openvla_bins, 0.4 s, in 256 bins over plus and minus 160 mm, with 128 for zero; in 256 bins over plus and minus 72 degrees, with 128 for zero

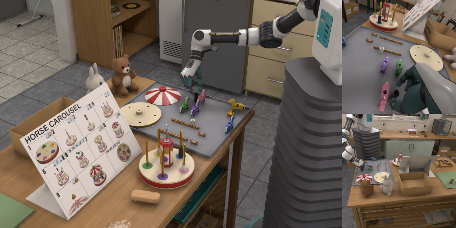R 112 -104 2022, 23 92 32, -69 39 -61, 18, tips 15 24 124, 15 69 125, 6 44 74, -10 40 66, -21 39 60. Base. Camera 1860, 0 -84 -54

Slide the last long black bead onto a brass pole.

128 138 134 129 128 129 46 128 128 128 128 128 128 128 128 128 128 128 128 128 128 128 128 128 128
